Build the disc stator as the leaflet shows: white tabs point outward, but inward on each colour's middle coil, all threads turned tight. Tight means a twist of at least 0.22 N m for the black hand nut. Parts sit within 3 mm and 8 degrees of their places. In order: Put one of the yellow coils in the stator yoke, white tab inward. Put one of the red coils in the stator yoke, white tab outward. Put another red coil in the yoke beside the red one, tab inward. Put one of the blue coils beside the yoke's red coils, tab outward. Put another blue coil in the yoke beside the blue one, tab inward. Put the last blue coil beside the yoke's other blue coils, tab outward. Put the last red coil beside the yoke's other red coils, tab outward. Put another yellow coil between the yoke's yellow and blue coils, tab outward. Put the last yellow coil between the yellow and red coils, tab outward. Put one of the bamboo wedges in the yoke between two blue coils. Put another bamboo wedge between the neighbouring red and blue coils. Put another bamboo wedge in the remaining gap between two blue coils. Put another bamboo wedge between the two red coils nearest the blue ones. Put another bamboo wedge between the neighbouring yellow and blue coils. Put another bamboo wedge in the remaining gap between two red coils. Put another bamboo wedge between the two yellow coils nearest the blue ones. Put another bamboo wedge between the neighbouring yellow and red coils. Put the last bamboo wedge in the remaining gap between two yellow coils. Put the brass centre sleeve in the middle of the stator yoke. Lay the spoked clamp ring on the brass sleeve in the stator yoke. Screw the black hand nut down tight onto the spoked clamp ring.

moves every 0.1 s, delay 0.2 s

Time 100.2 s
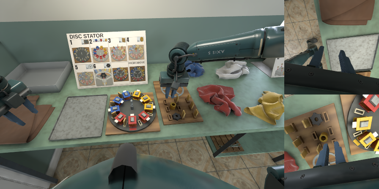C546 R534609351499600500400499494016e591527308 L397595310500600500526500596041e363540243

R514508509
hold
hold
R500500500
R500500500
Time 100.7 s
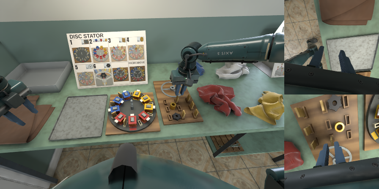C546 R542612355500600500400500490016e593530307 L397595310500600500526500596041e363540243

R500504500
R499510500500499500500
R499515501
R499515501e496505503
R500512500e497503502
R500508500e498501501
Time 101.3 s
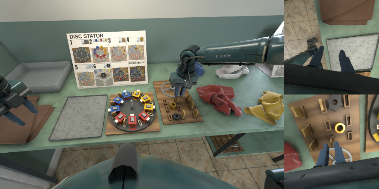C546 R542617355500600500401500489016e592532308 L397595310500600500526500596041e363540243

R500504500500500501484
R500501500
R500500500500500500500
R500500500
hold
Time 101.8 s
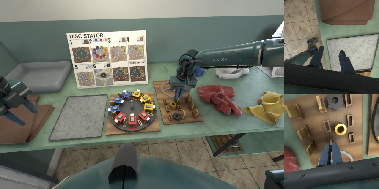C546 R542620355499600500401499489004e591532308 L397594310500600500526500596041e363540243

hold
R500495500
R500485500
R491477501
R475475503
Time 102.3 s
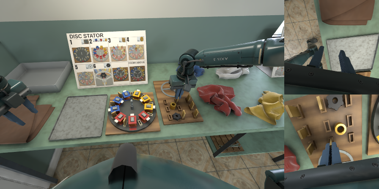C546 R542618355500600500401500489004e592532308 L397594310500600500526500596041e363540243

R459479506
R448487508
R443493509500501500500
R442495508
R441494508
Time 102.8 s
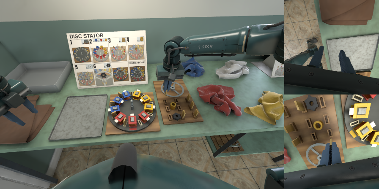C546 R520608359500600500401500490004e576528314 L397594310500600500526500596041e363540243

R441494508
R445496508
R451498508501501500500
R461501506
R474505503
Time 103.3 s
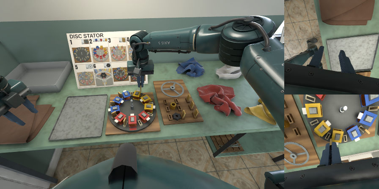C546 R490605363500600500400500491004e548533318 L397594310500600500526500596041e363540243

R487506502500500501500
hold
hold
hold
hold
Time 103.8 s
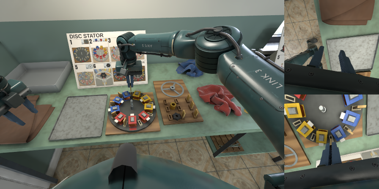C546 R483607364499600500400499491004e539536317 L397594310500600500526500596041e363540243

R501506502
R502512503
R501514502
R500512501
R500510500
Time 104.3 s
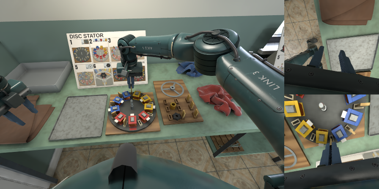C546 R483611365499600500400499491004e539538317 L397594310500600500526500596041e363540243

R500508500
R500508500
R500507500
R500506500
R500504500
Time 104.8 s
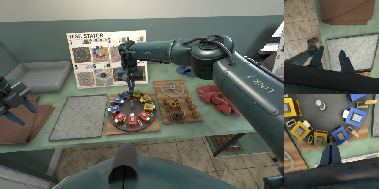C546 R483615365499600500400499491004e538540317 L397594310500600500526500596041e363540244

hold
hold
R500501500500500500510
R500501500500500500509
hold
hold
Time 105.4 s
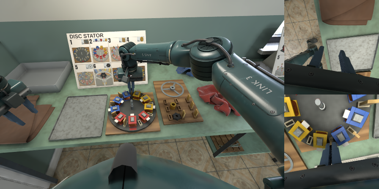C546 R483616365499600500400499491005e538541317 L397594310500600500526500596041e363540243

R501493500
R501482499
R512478494500500500503e519477502
R531483484e541473504
R547491476500500499500
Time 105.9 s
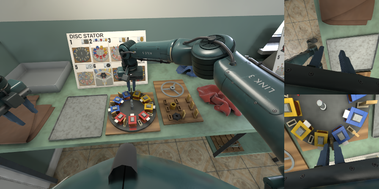C546 R484612364499600500400499491013e542536318 L397594310500600500526500596041e363540243

R554497471
R557501469
R558501469
R558502469
R558502469499499500500
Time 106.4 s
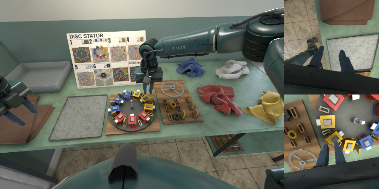C546 R510609350500600501400500491016e575526314 L397595310500600500526500596041e363540243

R556503470
R552503472e546497471
R542506477e535501475
R528509485e526511482
R515509493500500499500e516514490
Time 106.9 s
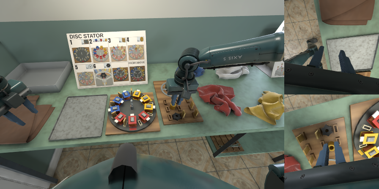C546 R539610335499600500400499490016e601524300 L397595310500600500526500596041e363540243

R506505498
hold
hold
R499506499
R499513499499499500500
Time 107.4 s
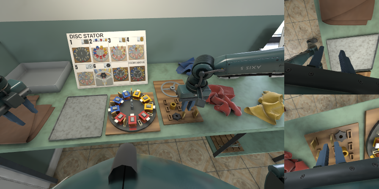C546 R545612332500600501400500490016e605528297 L397594310500600500526500596041e363540243

R500515499
R500514500
R500510500
R500506500500500500484
R500503500
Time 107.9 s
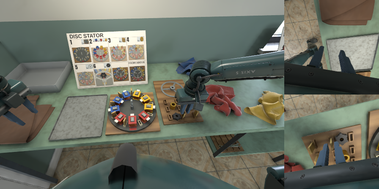C546 R544618331500600499401500489016e604531299 L397594310500600500526500596041e363540243

hold
hold
R500498500
R500489500
R497479499
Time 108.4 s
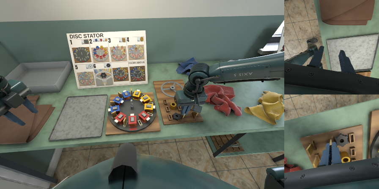C546 R544619331500600500401500489004e604531299 L397594310500600500526500596041e363540243

R482475496500497500500
R465478493500493499500
R450484490500490499500e466487523
R442490488500489500500e456489526
R440492487500488501500e453493524
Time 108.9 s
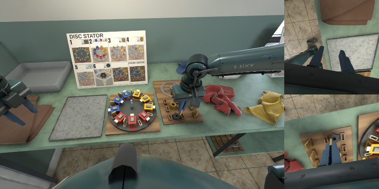C546 R537610330500600500401500484004e600527301 L397594310500600500526500596041e363540244

R440493487500488501500e451496521
R443494487500489501500
R450497488500490501500
R465502492500494500500
R479506496500497500500
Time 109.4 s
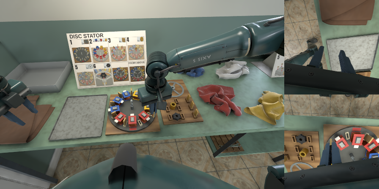C546 R503605322501600500408501462004e570524315 L397595310500600500526500596041e363540243

R491505499
hold
R500500500
hold
R500501500
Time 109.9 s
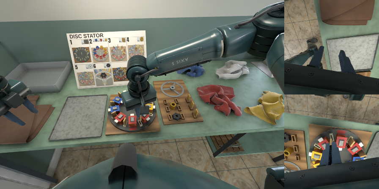C546 R495607320500600500409500458004e565525316 L397594310500600500526500596041e363540243

R500506499
R500511499
R500513499
R500512500
R500510500
R500508500
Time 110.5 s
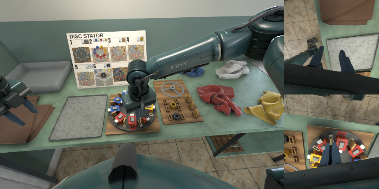C546 R495611320500600500409500458004e564528317 L397594310500600500526500596041e363540243

R500507500
R500507500
R500506500
R500504500
hold
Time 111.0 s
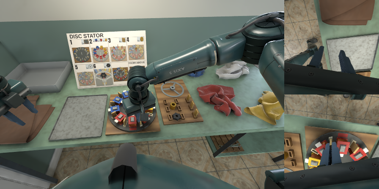C546 R495616320500600500409500458004e563530317 L397594310500600500526500596041e363540243

hold
R500501500500500500510
R500501500500500500509
hold
hold
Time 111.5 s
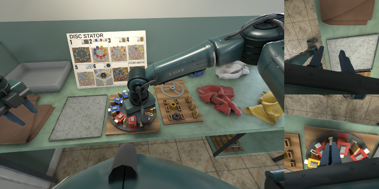C546 R494616320500600500409500458012e563530317 L397595310500600500526500596041e363540243

R501494500
R502483500
R513479505500501500503
R532483513500504500500e532488492
R549491519499507500500e546491487
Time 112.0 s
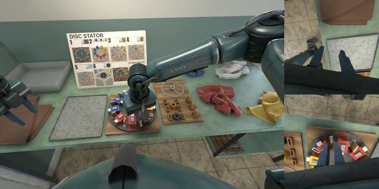C546 R497611321500600500409500458013e566527317 L397595310500600500526500596041e363540243

R556497521499509500500e548497484
R558501522500509500500e548501481
R559501523500509500500e547504478
R560502523500510500500e541504477
R559501523500510500500
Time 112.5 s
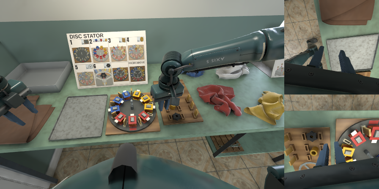C546 R526609332500600500404499473016e592526307 L397595310500600500526500596041e363540243

R556502522500509500500
R552503520500508499500
R542506516500506499500
R527509510
R514508505500501500500
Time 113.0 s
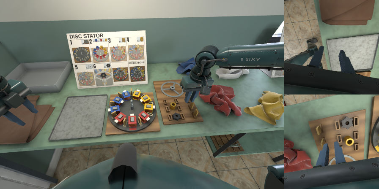C546 R554610343499600499401499488016e607529296 L397595310500600500526500596041e363540243

R505504502501501500500
hold
R499500500
hold
hold
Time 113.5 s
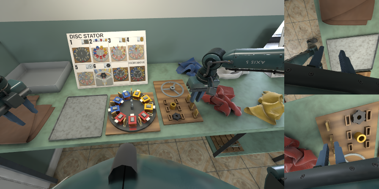C546 R558613345499600500401500490016e608531295 L397595310500600500526500596041e363540243

R500505501
R500511501
R500515500499500499500
R500514500e495501505
R500510500
R500506500501500500484
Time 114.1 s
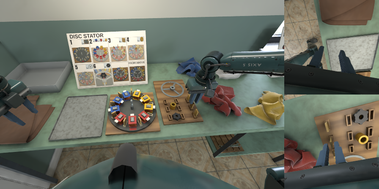C546 R558617345500600499401500490016e607532297 L397595310500600500526500596041e363540243

R500503500
hold
hold
R500498500
R500489500
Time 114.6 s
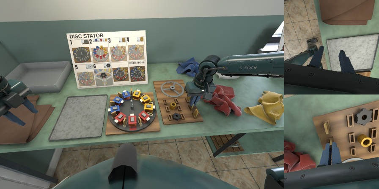C546 R558620345500600500401500490004e606532297 L397594310500600500526500596041e363540243

R496480501
R481478505499506500500
R463480509499512500500
R450486513500517500500
R444491514501519500500
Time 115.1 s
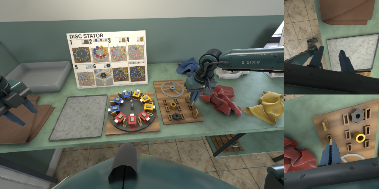C546 R553612347500600500400500496004e602529300 L397594310500600500526500596041e363540244

R443493514500520500500e454494526
R443493515500521500500
R443493515501521501500
R443494514501521501500
R448495513500519500500
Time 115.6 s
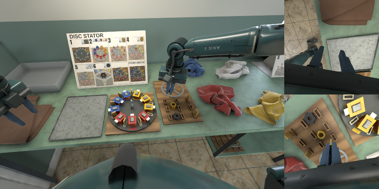C546 R523607354501600499405501532004e577527314 L397594310500600500526500596041e363540243

R454497511500516500500
R468502508500510500500
R481507504
R492505502501501501500
hold
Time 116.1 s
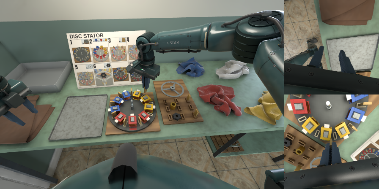C546 R499606360501600499418501557004e557530318 L397595310500600500526500596041e363540243

hold
hold
R501506501
R501512502
R501514501
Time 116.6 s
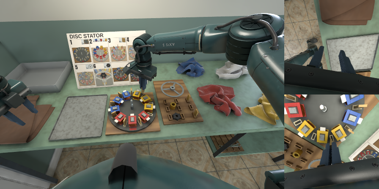C546 R498607360500600500418500557004e557531318 L397594310500600500526500596041e363540243

R500512500
R500510500
R500509500
R500507500
R500507500
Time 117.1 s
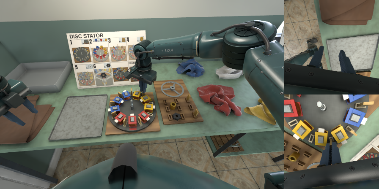C546 R498613361500600500418500557004e556534318 L397594310500600500526500596041e363540243

R500506500
R500504500
R500502500
hold
hold
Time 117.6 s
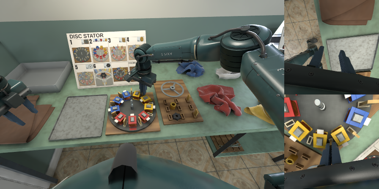C546 R498616361500600500418500557004e555536319 L397594310500600500526500596041e363540244

R500501500500500500510
R500501500500500500509
hold
hold
R501493500
R502482500500499500500
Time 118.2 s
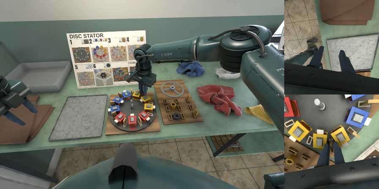C546 R498617361500600500418500557013e555536319 L397594310500600500526500596041e363540243

R516477499500495500503
R539483498500487500500
R557492497500481500500e550489491
R564498496499477500500e552492487
R566501496499476500500
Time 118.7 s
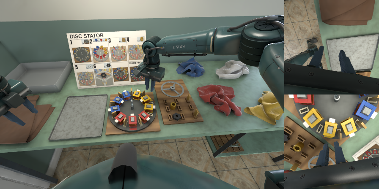C546 R513608360500600500409500543016e570530316 L397594310500600500526500596041e363540243

R567502496500476500500
R565502496500476500500
R561502496500477499500
R548505497500483499500
R531509498500490500500
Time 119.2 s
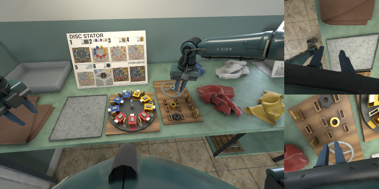C546 R548609358500600500400500499016e596530305 L397595310500600500526500596041e363540243

R517509499
hold
R501501500
hold
hold
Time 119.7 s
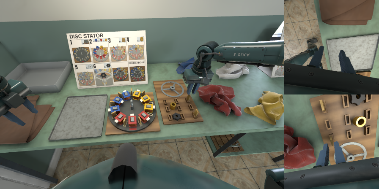C546 R557612357500600500400500490016e602532301 L397595310500600500526500596041e363540243

R500507500499499500500
R499514500
R499516499500499500500e496504504
R500513500
R500510500
R500507500500500500484
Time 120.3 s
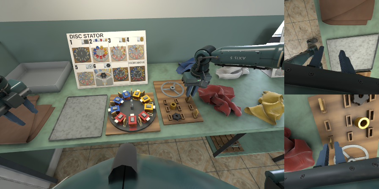C546 R557618357500600499401500489016e600534303 L397595310500600500526500596041e363540243

hold
hold
hold
R500498500
R499488500
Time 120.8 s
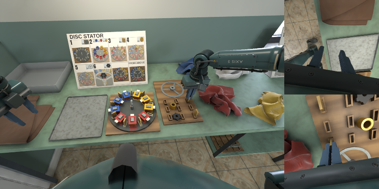C546 R557620357500600500401500489004e600535303 L397595310500600500526500596041e363540243

R495477498500498500500
R478475489500487500500
R459480480500476500500
R447486474500469499500
R442490472500466500500e474490515
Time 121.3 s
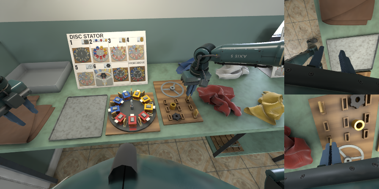C546 R550612354500600500403500476004e599531303 L397595310500600500526500596041e363540243

R441492471499465500500
R443493471499465500500
R445494472499466501500
R451496475500471501500
R464501482500481501500
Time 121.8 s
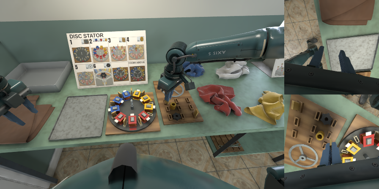C546 R520606338501600500437500422004e583527311 L397594310500600500526500596041e363540243

R478506490500491500500
R490506496
hold
R500500500500500501500
hold
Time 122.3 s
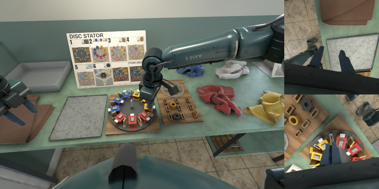C546 R506607331501600500458500409004e575528315 L397594310500600500526500596041e363540243

R501501500
R501506500
R501510500
R501512501e495503502
R500511501
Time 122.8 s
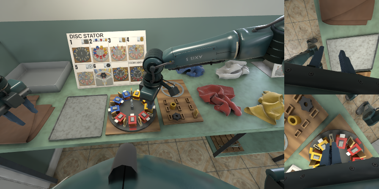C546 R506609331500600500458500409004e575529315 L397594310500600500526500596041e363540243

R500510500
R500509500
R500507500
R500506500
R500506500
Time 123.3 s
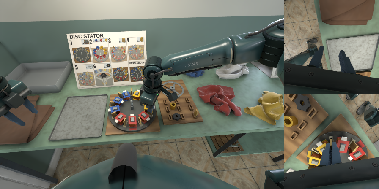C546 R506614332500600500458500409004e574531315 L397595310500600500526500596041e363540243

R500504500
R500502500
hold
hold
hold
